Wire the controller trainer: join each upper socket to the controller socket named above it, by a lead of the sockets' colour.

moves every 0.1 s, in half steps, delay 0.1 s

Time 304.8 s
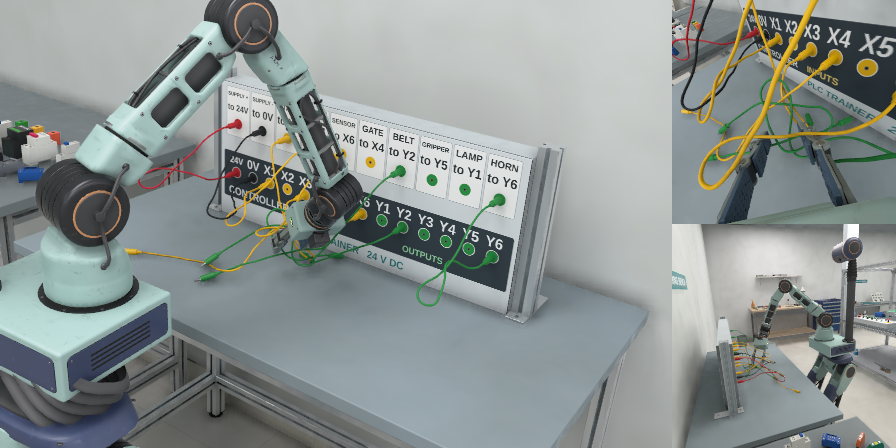C524 R488680626469568567591500542043e468556563

R500502502500500500490
R500500500500500500490
R500500500500500500495
R500500500500500500487
hold
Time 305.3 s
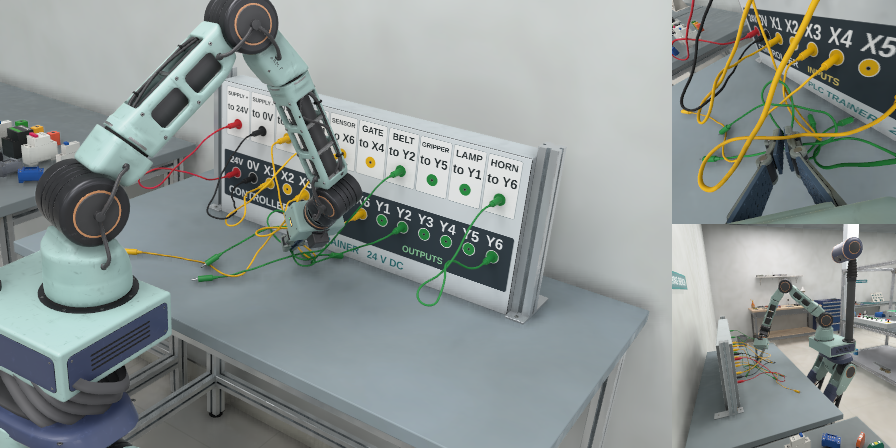C524 R488680627469568567591500542003e468556564

hold
R508498487
R513496471498500500500
R519494456
R524494446496500500500
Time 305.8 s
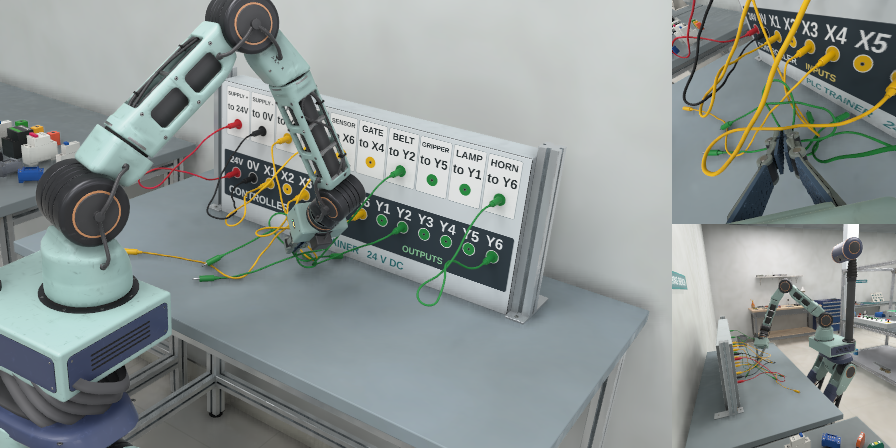C524 R490679622469568566591500542002e468556562

R529494439494500497500
R529494439494498497500
R527496439494498497500e506496487
R529498437494498497500e505498489
R529498437494498497500
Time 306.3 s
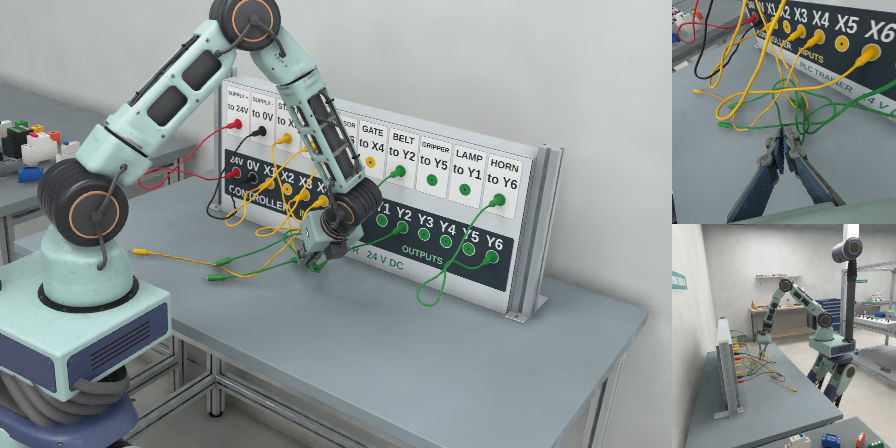C524 R497678606470572563590500543002e470554557

R529498439492498497500
R524498444492498497500
R522500452492498497500
R518500466
R513500477496498500500
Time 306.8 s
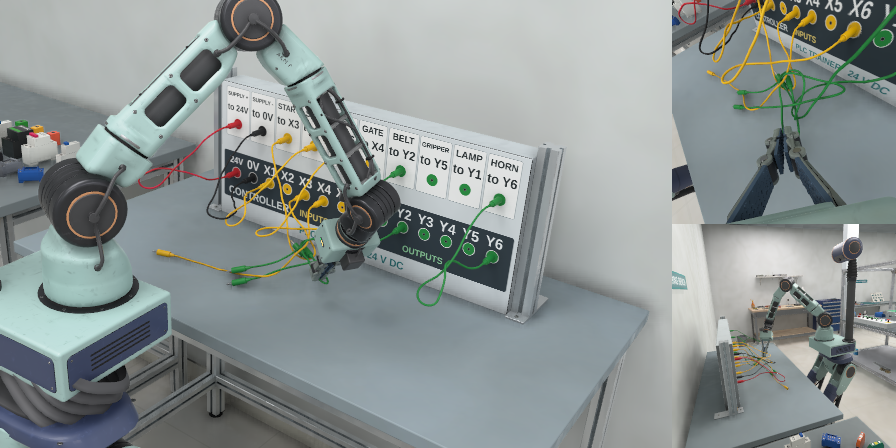C524 R504678591471576558589500545002e472554553

R506500487
hold
hold
hold
hold
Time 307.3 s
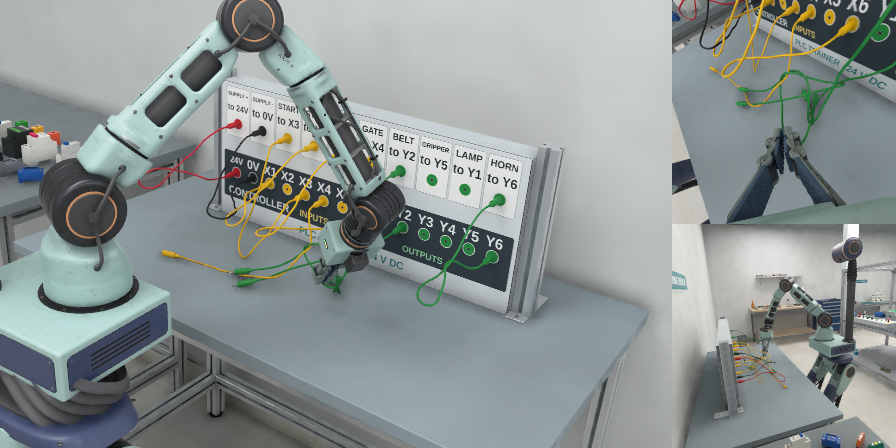C524 R505678589471577557589501545002e472554552

hold
hold
hold
hold
hold
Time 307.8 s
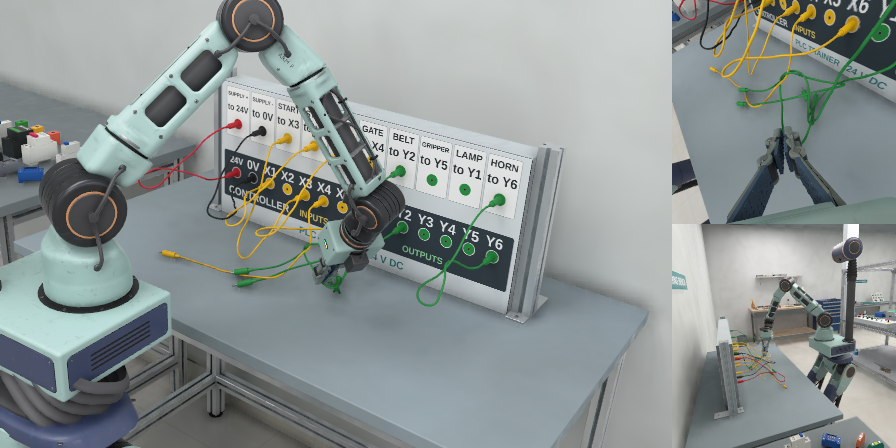C524 R505678589471577557589501545002e472554552

hold
hold
hold
hold
hold
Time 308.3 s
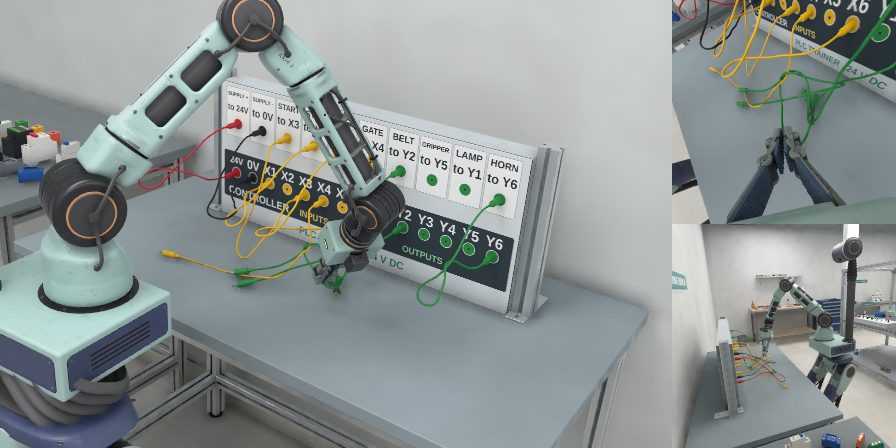C524 R505678589471577557589501545002e472554552

hold
hold
hold
R510500483500500498500
R518500466
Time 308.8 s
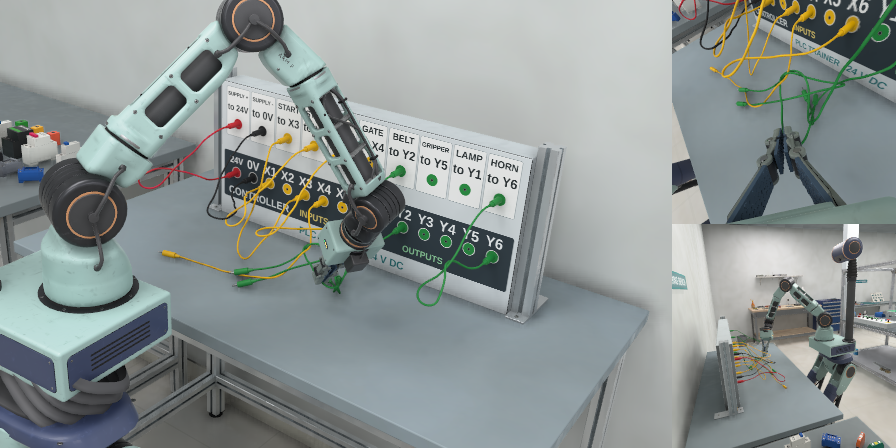C524 R505678589471577557589500545002e472554552

R528502447498500498500
R534502435494500497500
R539502426494500497500e518512484
R541502422494500497500
R541504424492498497500
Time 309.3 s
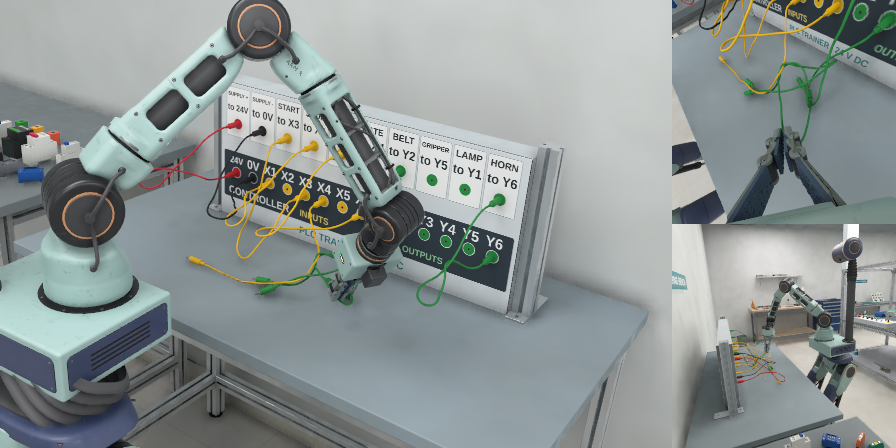C524 R514678573473579555589500545002e476556548

R541504424491498495500
R541504426491500495500
R543506424491502495500
R543508424491500495500e522518484
R545506425491500493500e522520486
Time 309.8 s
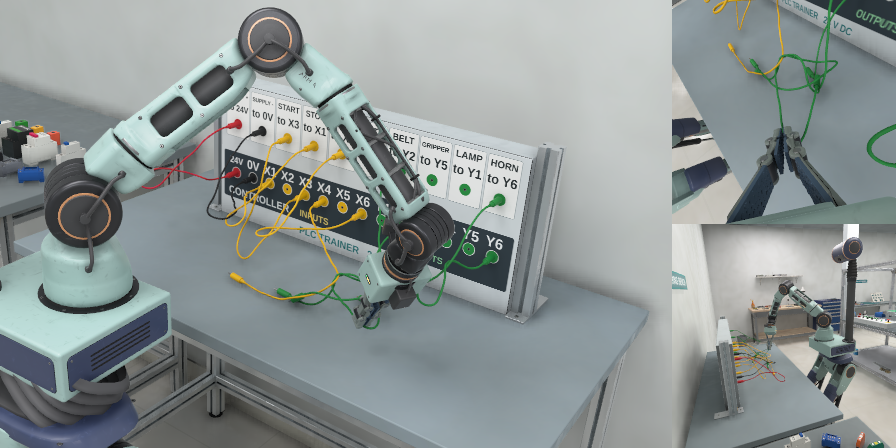C524 R525679552476584548589500545002e482560542

R545508427489500493500
R545508427489500495500
R546510429489500495500
R549510427489502493500
R548512431489502493500
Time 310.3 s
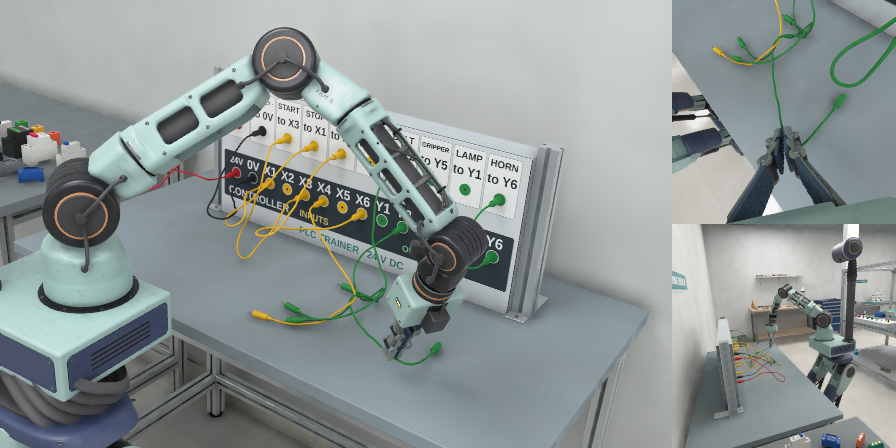C524 R538681533480589540589500546002e488566537

R550512429489500495500e524534481
R550514431489500495500e527538479
R552516431489500493500e527540475
R552516433491500493500e525542471
R553518438491500493500
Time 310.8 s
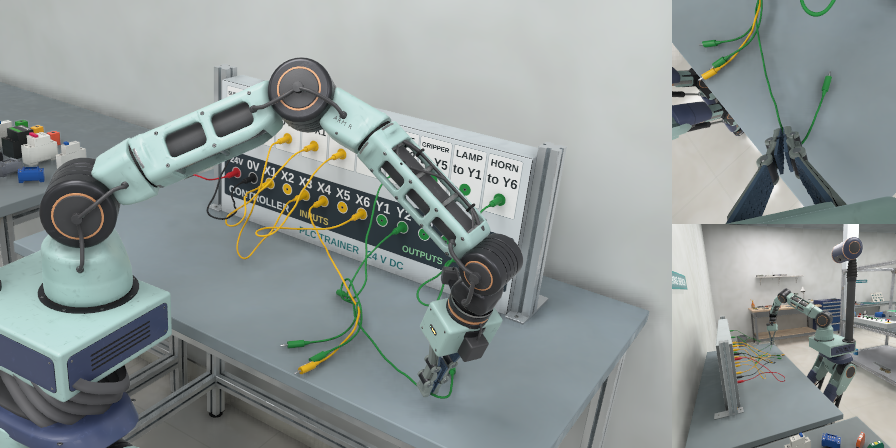C524 R551685514484594531589500546002e495575530

R549518443491500495500
R542516452493500495500
R532512467494502495500
R522508480
R511504491498500498500
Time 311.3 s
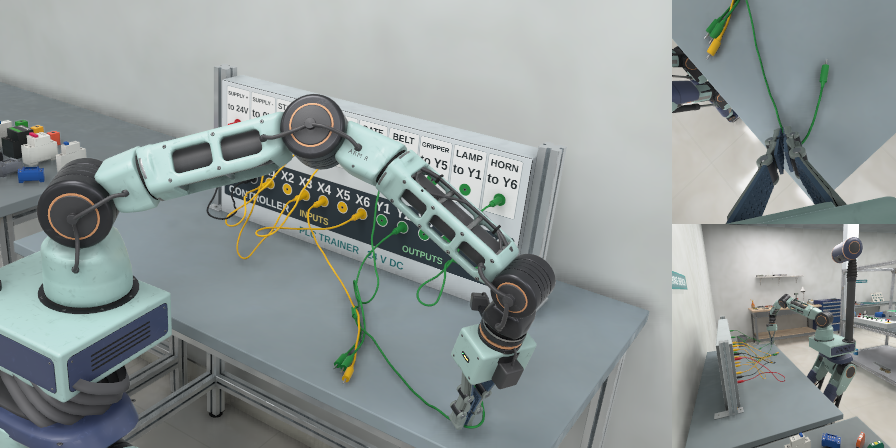C524 R562689502488596525589500545002e500586523

R504502496
hold
R500500500
hold
hold
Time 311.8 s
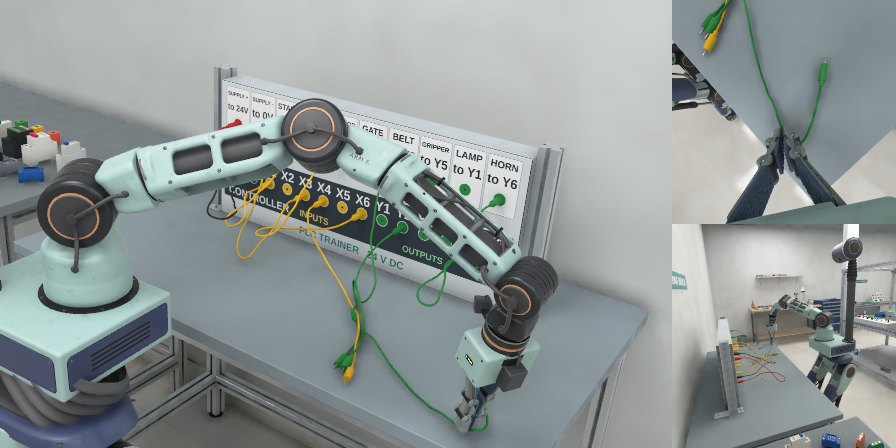C524 R563689501488596525589499546002e500587522

hold
R513498495494498497500
R527496491487494494500
R542496487479490492500
R556496482475486487500
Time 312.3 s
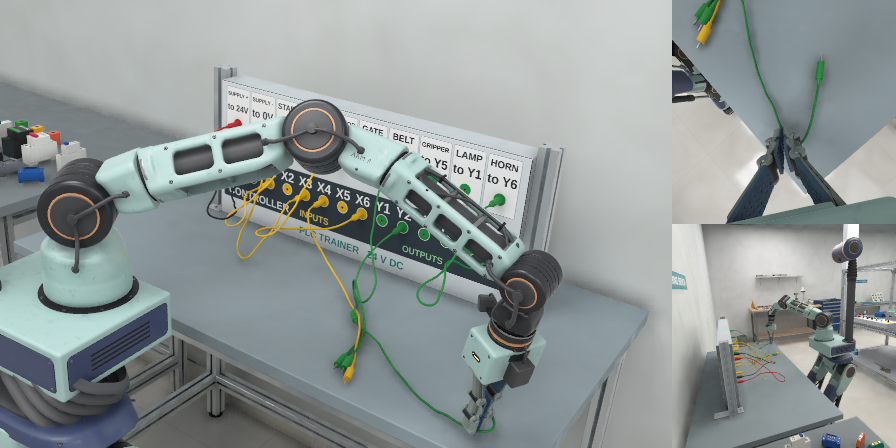C524 R567689499490598518587500548002e500588523

R567496481474484483500
R571496480472484481500e507524531
R571496480472484479500
R573498480474484479500
R569498480476484481500
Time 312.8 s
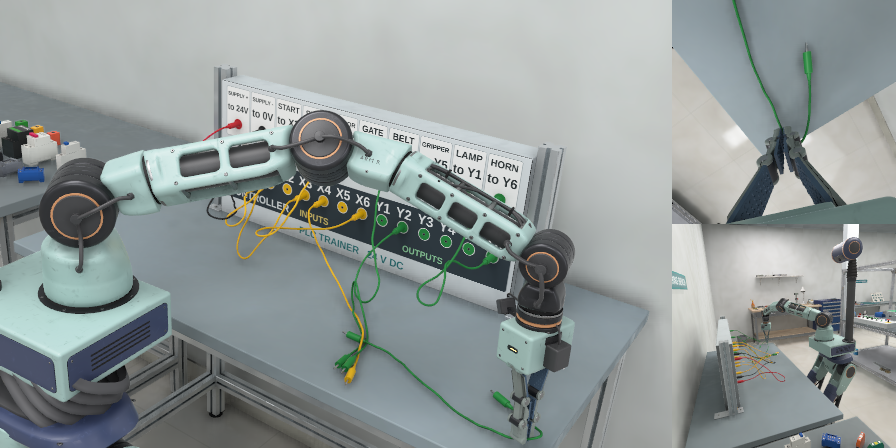C524 R585688494505600493579500561002e502594529

R556498484482488484500
R542498489487490488500
R527498493493494493500
R513500495496498496500
R504500498
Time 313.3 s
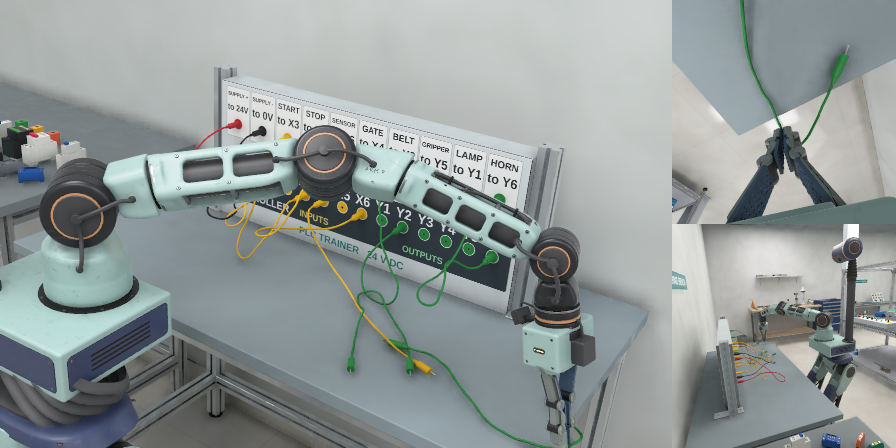C524 R597687491516597482573500568002e504600529

hold
hold
hold
hold
hold
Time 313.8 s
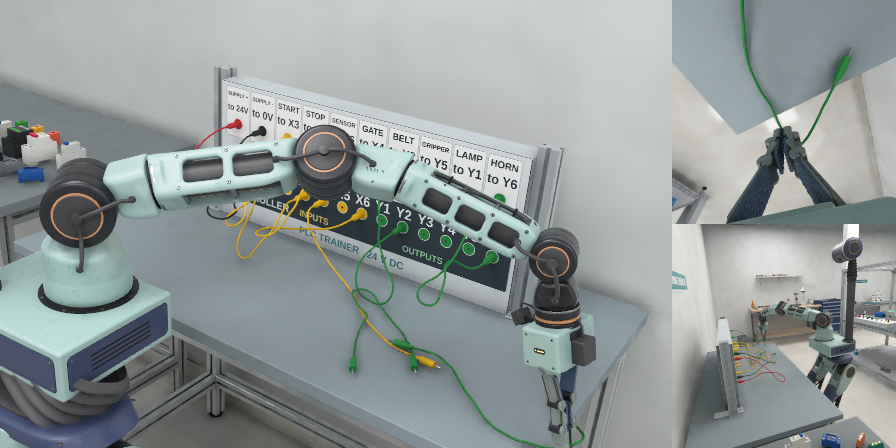C524 R597687491517597481573500568002e503599530

hold
R482500502504504502500
R463500506509510507500
R449500510517516512500
R436504513520520516500
R432504512522522519500
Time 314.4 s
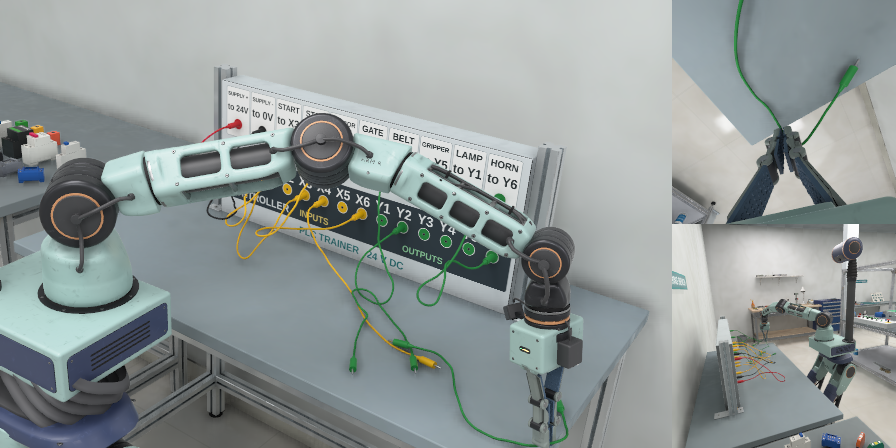C524 R589687492510599488579499561002e502595530

R432504516524524519500e496484485
R436504517526524517500e496484483
R438506517526524515500e496482481
R446506518525520511500
R454508517521516510500
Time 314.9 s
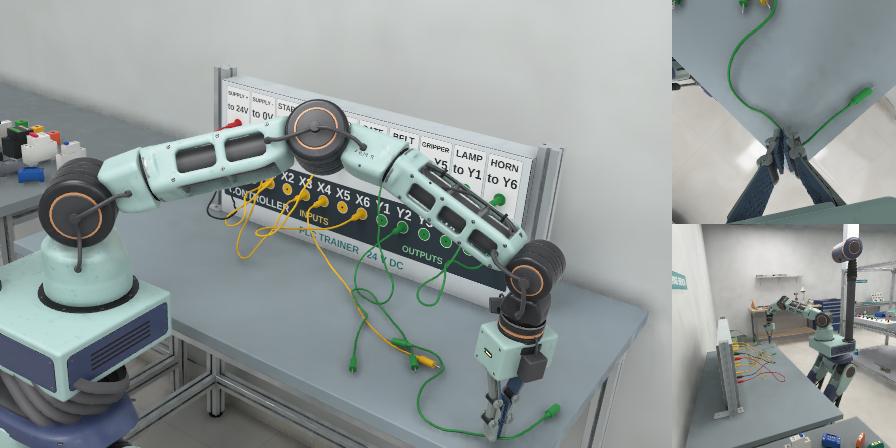C524 R571689497495599510591500542002e501589527

R466504512515512508500
R479502508509508505500
R489502505504504502500
R496502502
hold
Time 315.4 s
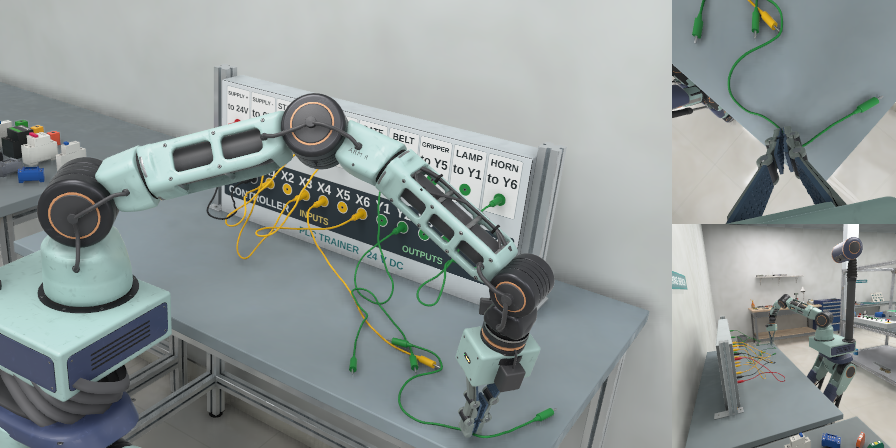C524 R565690499492598521594500535002e500586524

R500500500500500500500
hold
hold
R500500500500500500525
hold
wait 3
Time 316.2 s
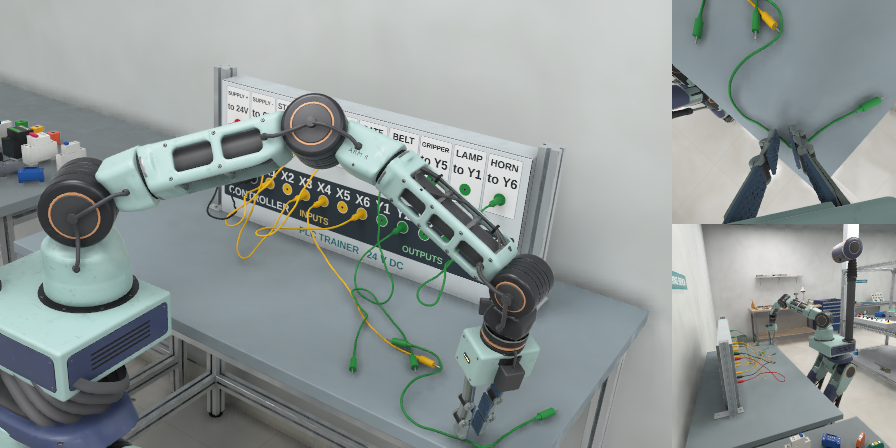C524 R565690499492597521594500535025e500586524

hold
R500488504502500500500
R498468514502498500500
R498452534506490503500
R501442564509482505500
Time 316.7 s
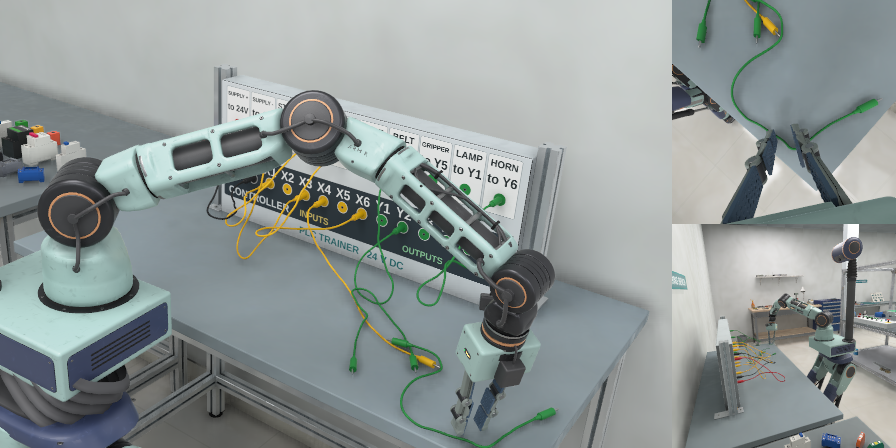C524 R565687500492597522594500535027e499584524

R504448585513474506500
R505462599515468508500e504514519
R500482603515466510500e512532519
R496496606515466512500e514540520
R488502605515466510500e515540524
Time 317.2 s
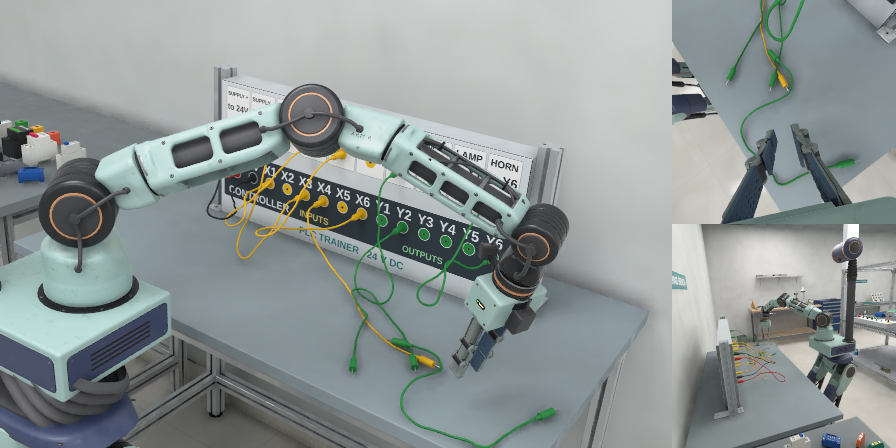C524 R565676523480594529582500557027e499584529

R476510604513468510500
R460518602511470509500
R445522592509474509500
R439524576505480507500
R440526564504486504500
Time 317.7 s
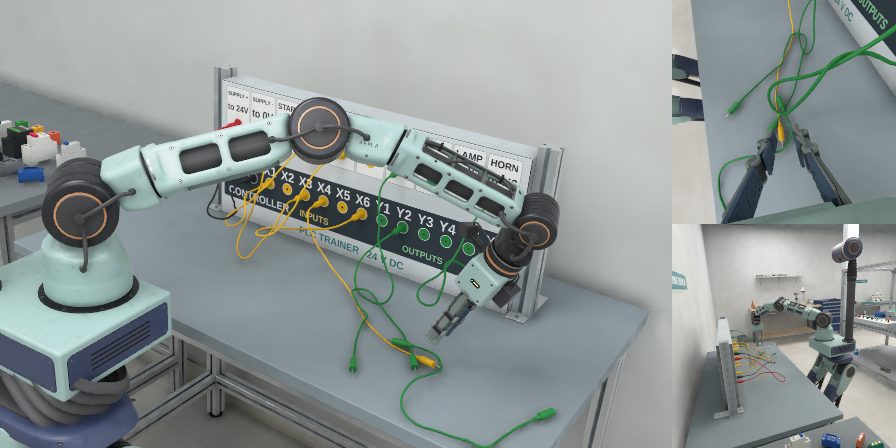C524 R557679550463588530563500578027e500590539

R450524547502490502500
R467522528e487488529
R480514514e492494519
R491508505
hold
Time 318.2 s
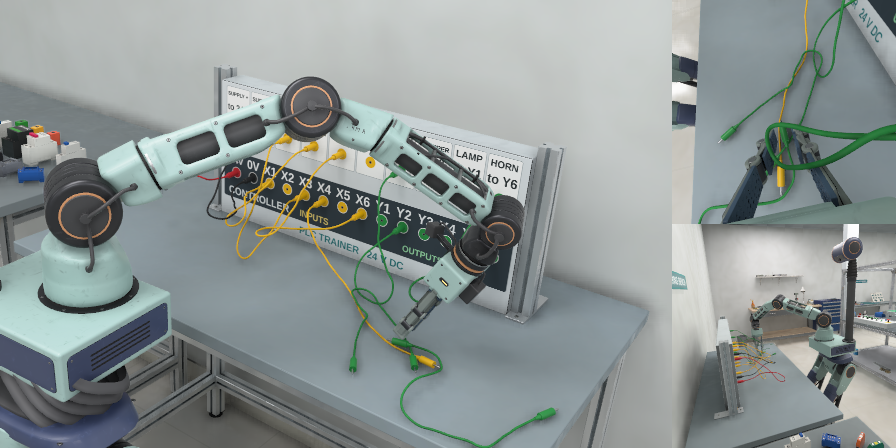C524 R545685561459587528556500583027e496585548

R500500500
hold
hold
R500502498500496500492
R500504496500488500500
R500508496500488500500
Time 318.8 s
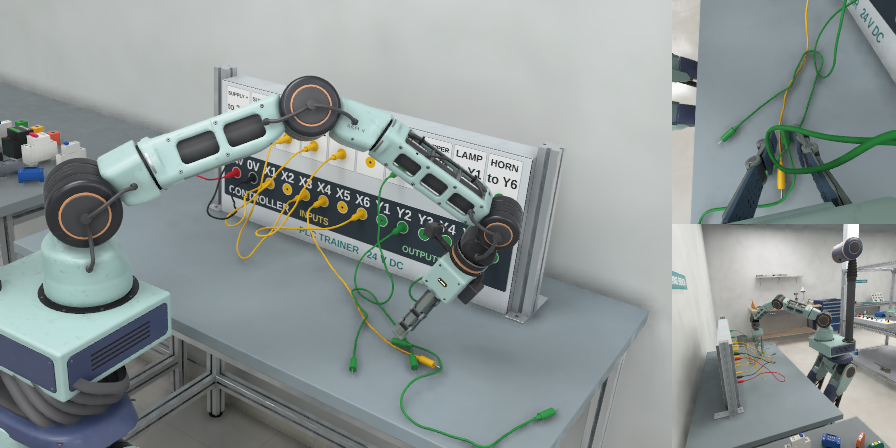C524 R545685561458587528555500583027e496585548

R502510498
R500512498
R500512500
R500512500
R500512500
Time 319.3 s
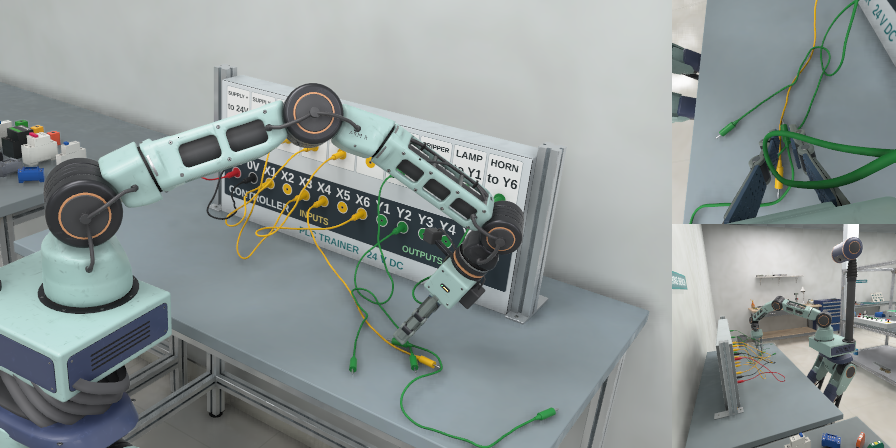C524 R545688561457587525551500586019e497588548

R500512500
R500510500
R500510500
R500512500
R500512500
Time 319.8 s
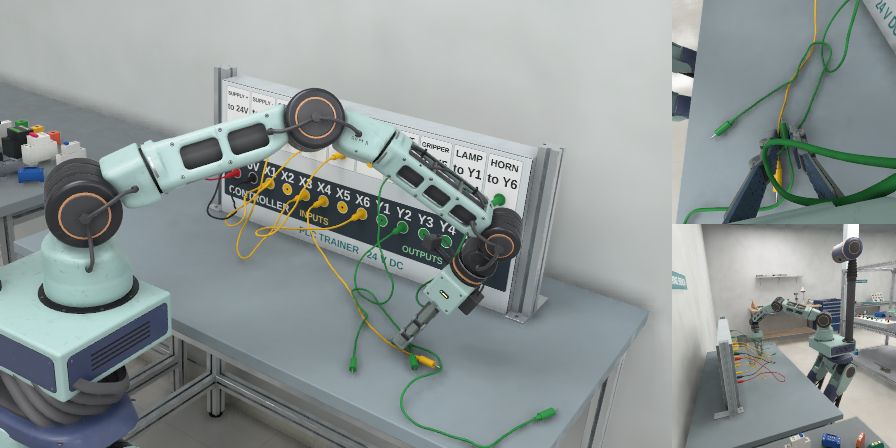C524 R545691561457587525551500586019e497590548

R500500500
hold
hold
hold
hold
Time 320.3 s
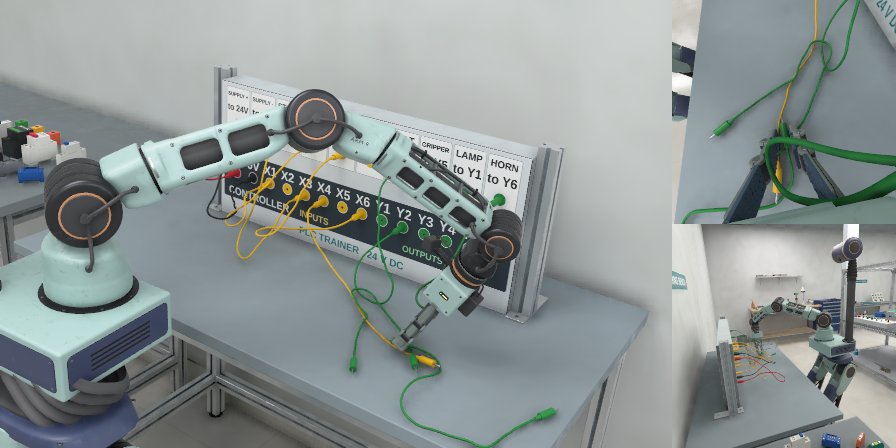C524 R545691561457587525551500586019e497590548

hold
R500502500500500500491
R502502500
hold
hold
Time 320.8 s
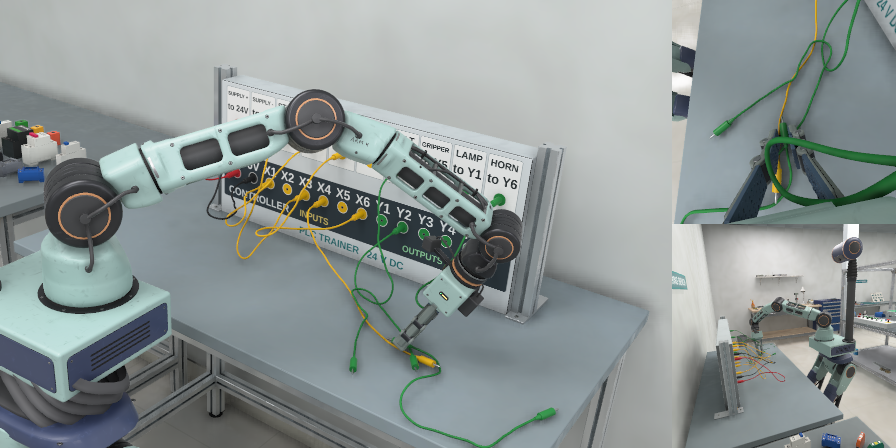C524 R545691561457587525551500586013e497590548

R500500500
R500490500500500500497
R500476498
R493472493
R485476488
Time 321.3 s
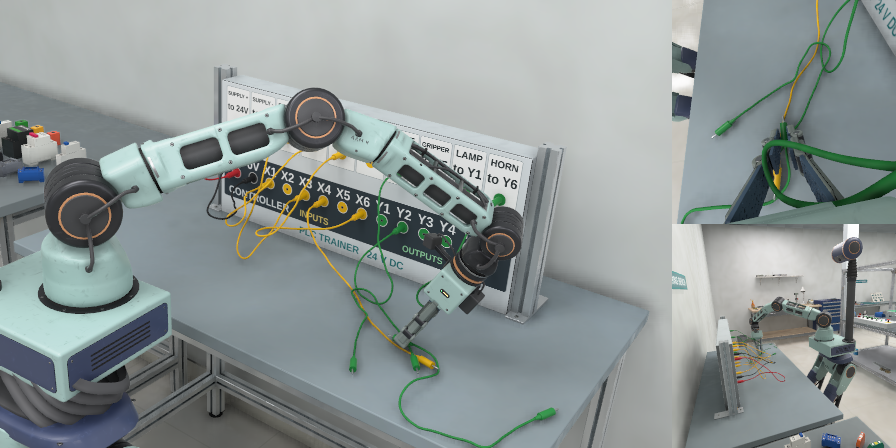C524 R545689561457587525551500586012e497589548

R476484481
R469490474
R465496470
R465500470
R469506474
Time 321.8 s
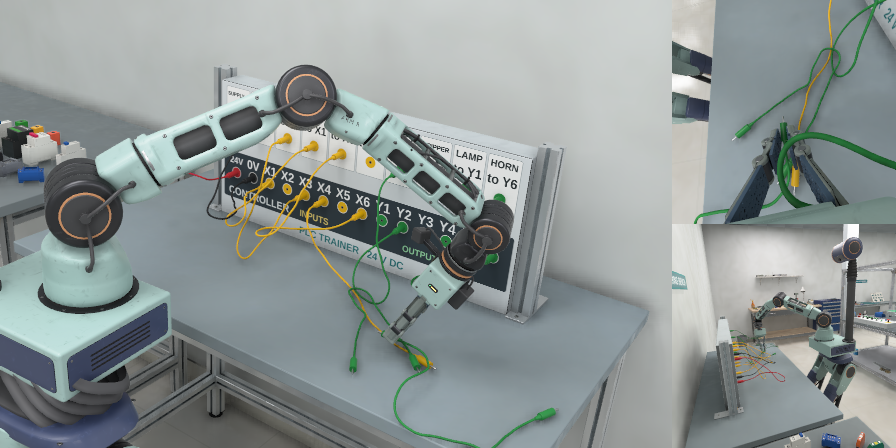C524 R538685555457587526551500586012e494580547

R474510481
R483518486e503498488
R493528493e508506485
R498524498
hold
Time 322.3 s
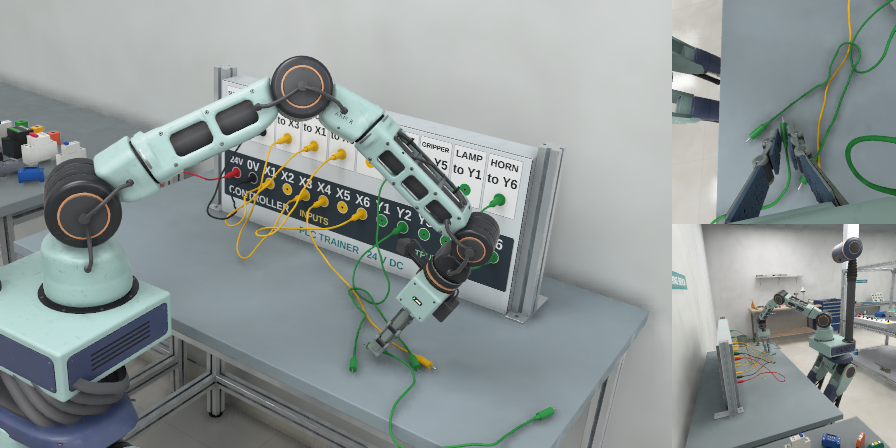C524 R533689550457587526551500586012e493577545

hold
R500500500
hold
R500500500500500500505
R500502500
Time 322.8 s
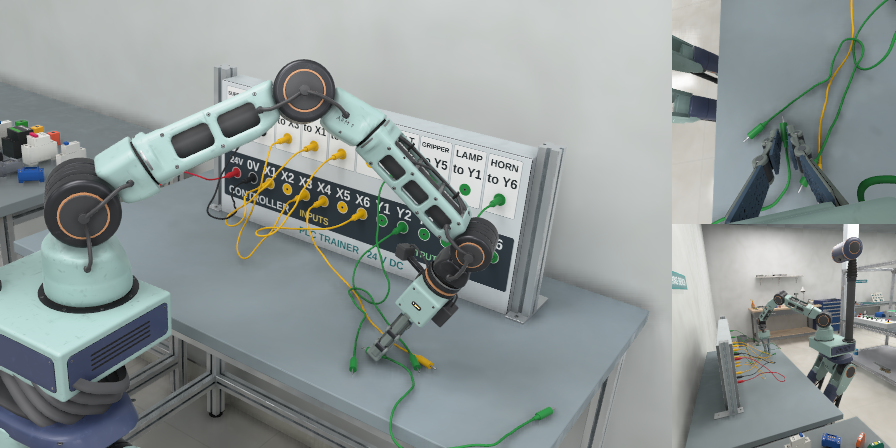C524 R533691550457587525551500586012e493578544

R500508500
R500512500e505506491
R500512500e506504487
R500500500e500500500
hold
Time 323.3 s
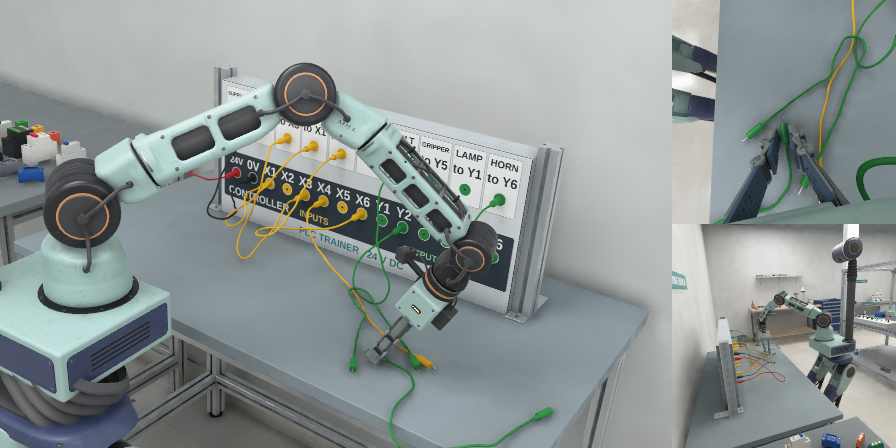C524 R533692550457586525551500586017e494578543

hold
hold
hold
hold
R500500500500500500482
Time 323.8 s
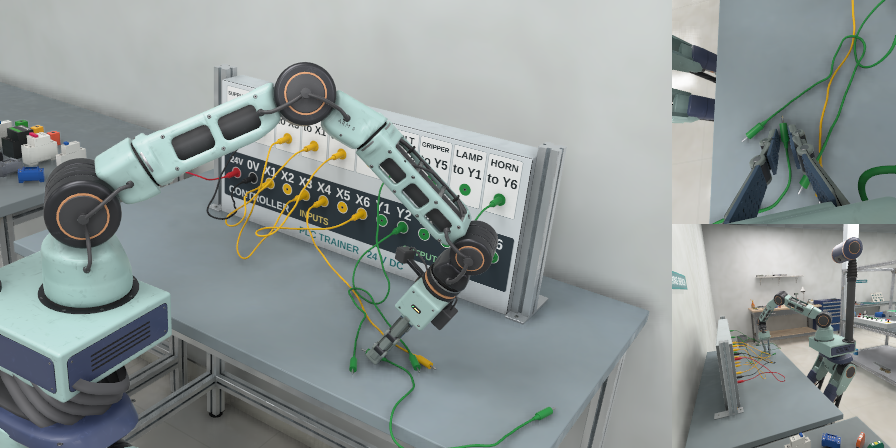C524 R533692550457587525551500586018e494578544

hold
hold
hold
hold
hold
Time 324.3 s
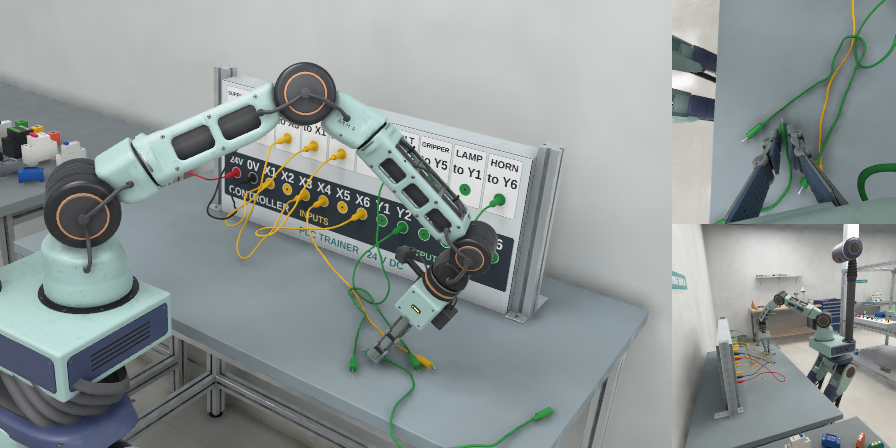C524 R533692550457587525551500586012e494578544

hold
R498484500500504500500
R498462502500510500500
R496446504500522500500
R493440505502532502500
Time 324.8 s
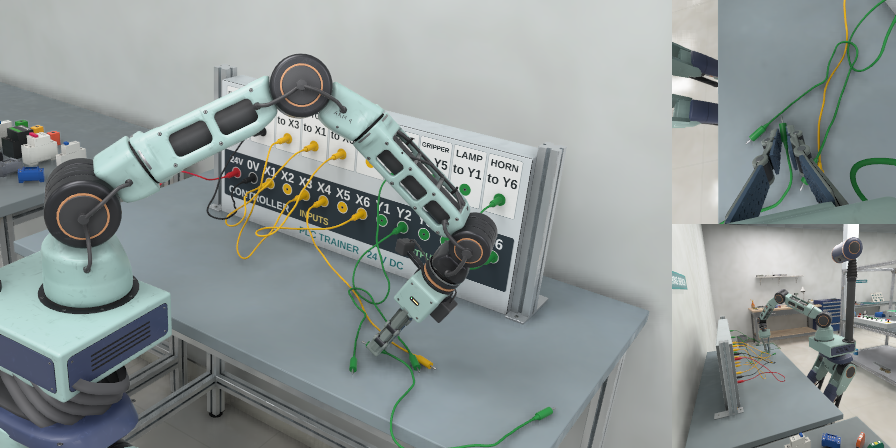C524 R532687550459587528556500583012e492575543

R495446507502536502500
R497454508500538502500
R497460508500538500500
R497462508500538500500e468460500
R499466510500538502500e468464502
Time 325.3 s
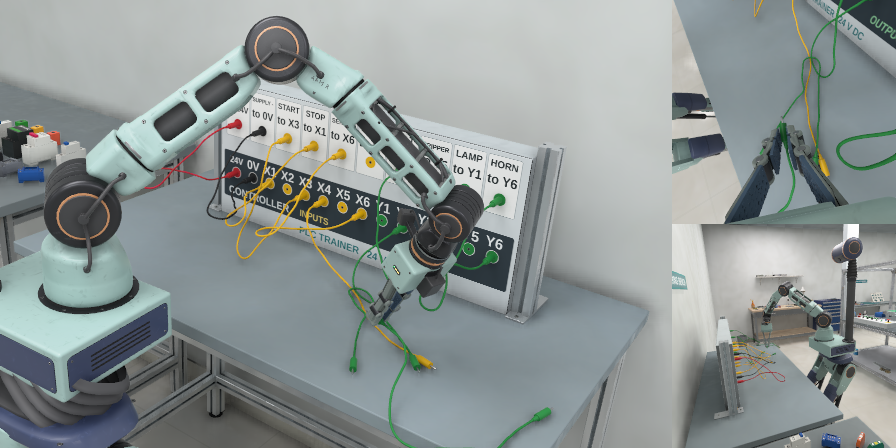C524 R531674552471586541581500559011e484562540

R501470512500538502500e468466500
R503472512500540500500e466464500
R502472514502540500500e466466502
R504476515500538500500
R506478517500538500500
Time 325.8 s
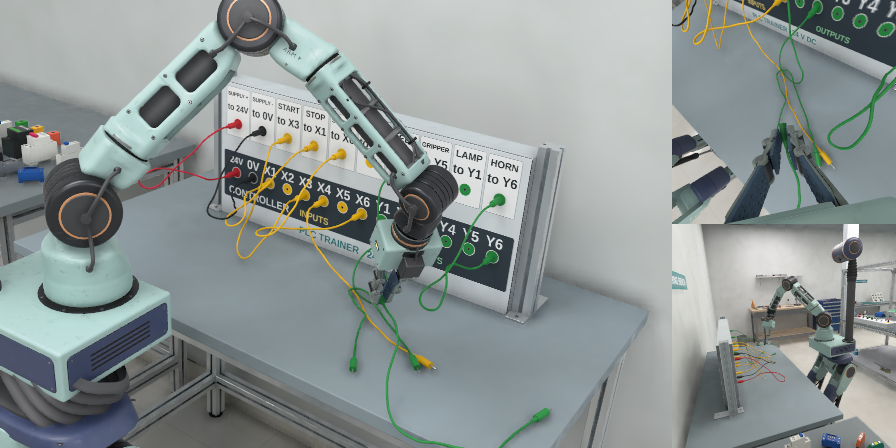C524 R532666556487586549597500526011e475552541

R510478519500538500500
R512478521500538500500
R513482524500538502500
R517484528500540500500
R523484531500540500500
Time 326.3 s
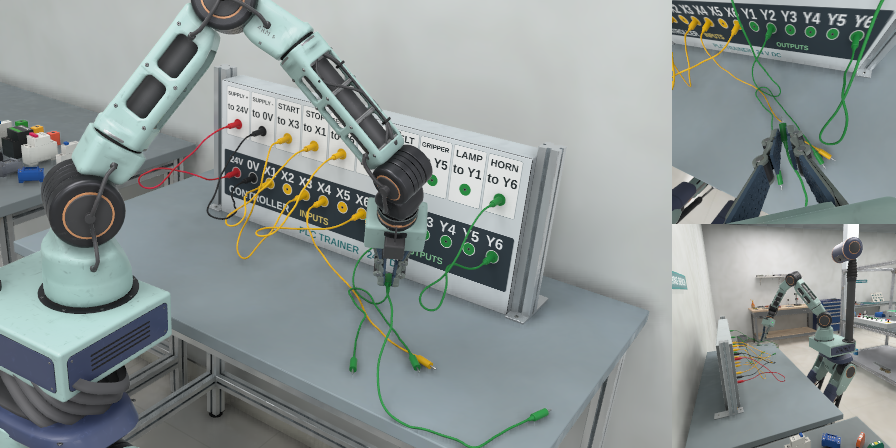C524 R535660561505586550599500490011e465545542

R526486533500538500500
R533490542500538500500
R542494551500538500500
R557500561500536500500
R571510568500530500500e518530552
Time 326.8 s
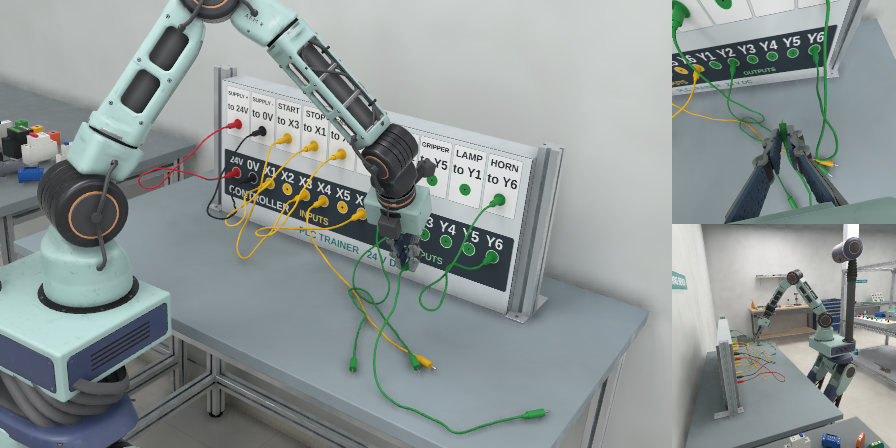C524 R544658573523586545589500455011e459542547

R580520576500520500500e533546560
R582526578500512498500e542556553
R572524571e541556543
R561522563
R546514554
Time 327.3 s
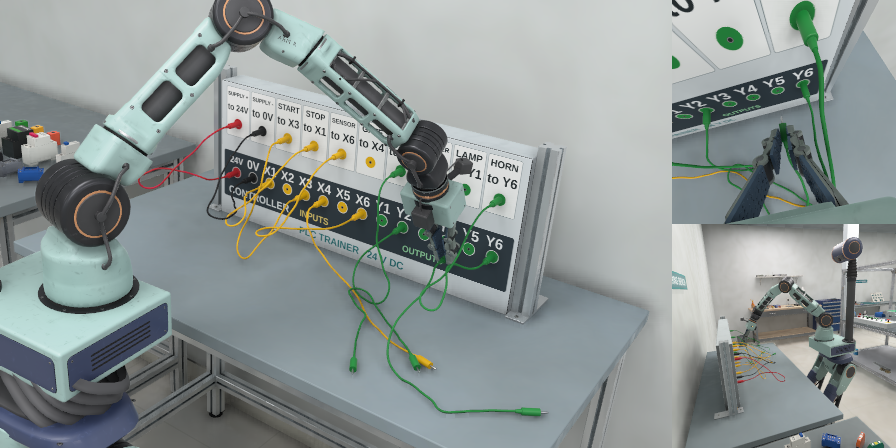C524 R564663592529586541582500443011e468555561

R530508538
R516500520
hold
R502500502
hold
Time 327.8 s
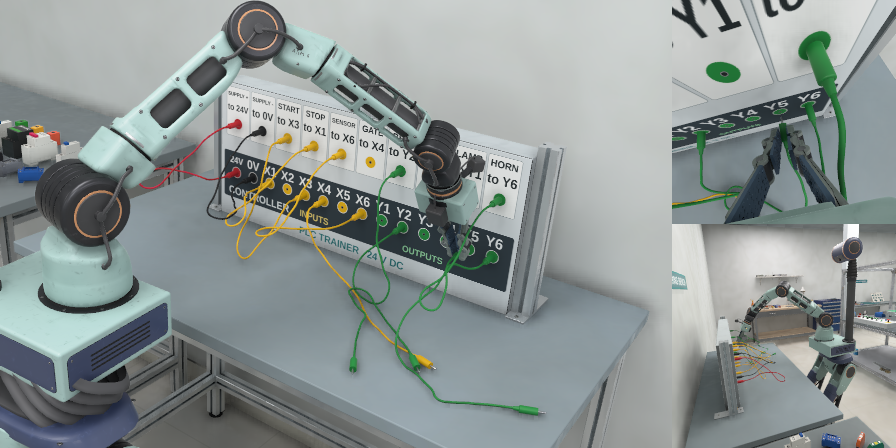C524 R570664600529586542582500443011e472562565

R500500500500502500500
hold
R500500498500500500500
hold
R500500500
R500502502
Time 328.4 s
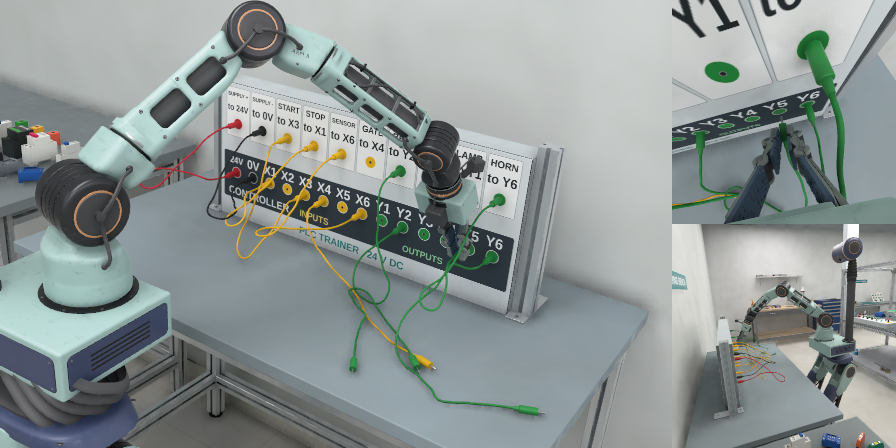C524 R570664600529586542582500443011e472562565

R500504500
R502504502
R505502507
R507500511
R507500511
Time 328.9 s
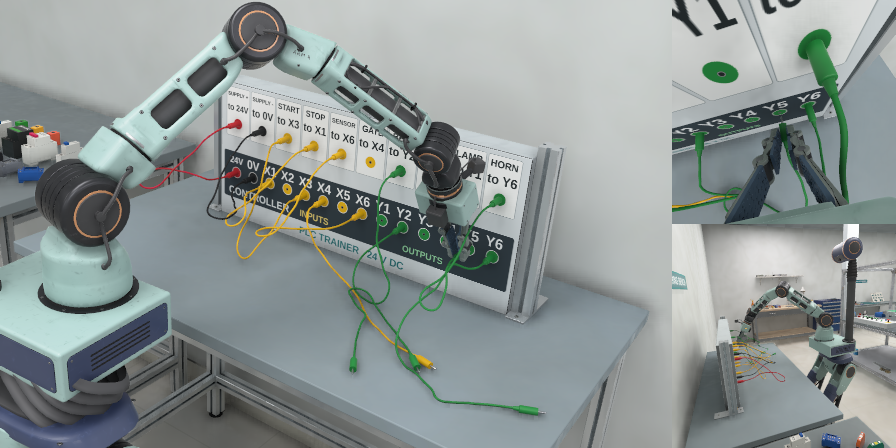C524 R570665600529586542582500443011e473562565

R507500509
R507500509
R507498509
R507500509
R507500509
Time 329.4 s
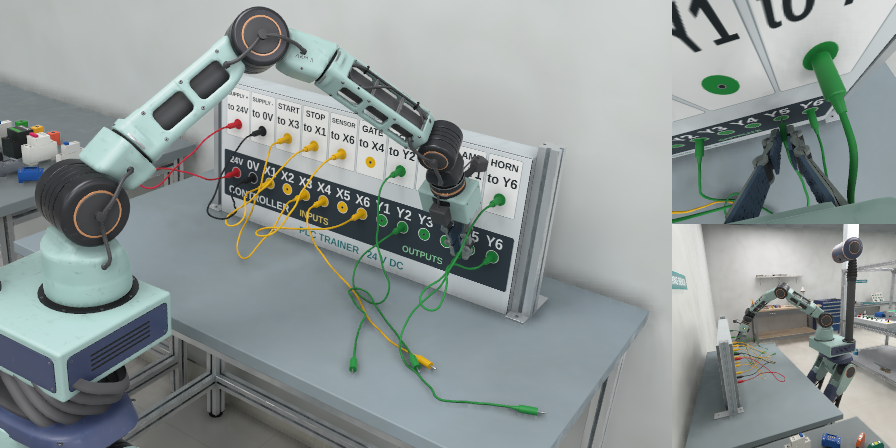C524 R572665603529586541582500443011e474564566

hold
hold
R504500504
R507500509
R510500515
R514500520
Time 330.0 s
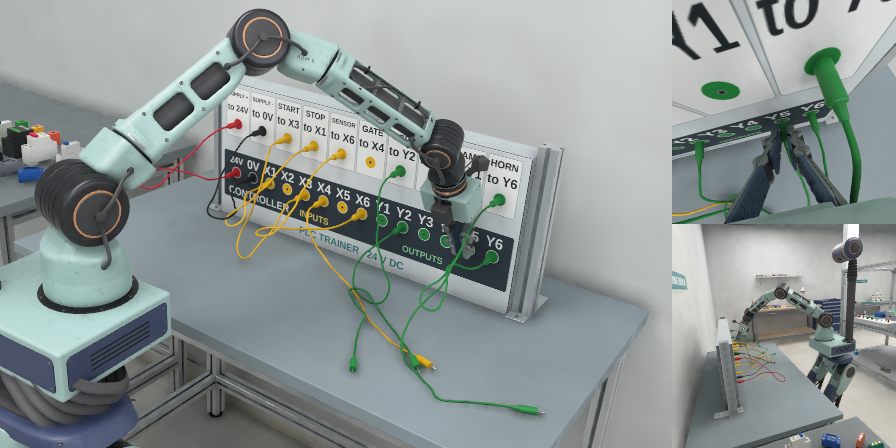C524 R572665603529586541582500443011e474565567

R516500522
R517500524
R517500526
R519500530
R520500533502500496500
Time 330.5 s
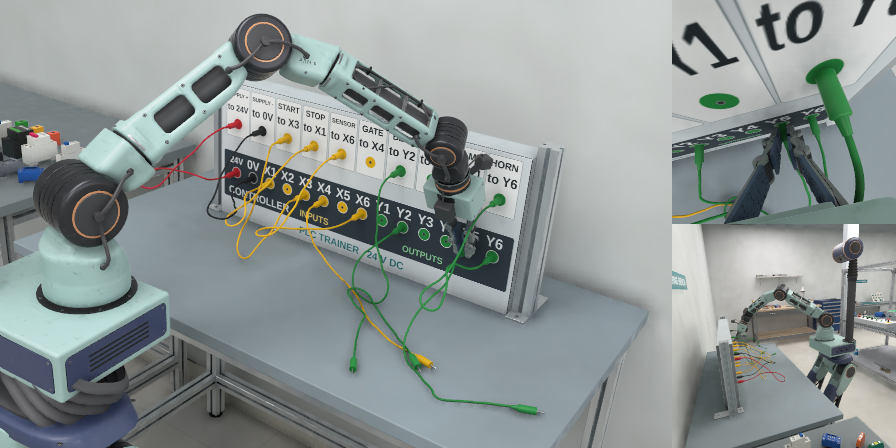C524 R573665604528587540582500443011e475567568

R520498536
R518498534504500496500
R508498521504500496500
R497498506
R494498503
